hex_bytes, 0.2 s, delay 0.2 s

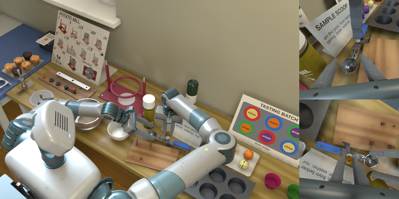R 102 1219 938, 0 100 0, -97 0 25, 22. L 19 1251 972, 76 65 4, 5 0 -100, 68. Base. Camera 1317, 1 72 69, 100 -1 0

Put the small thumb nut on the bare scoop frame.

800800800800800800E057B17FE84180080080078E800800800
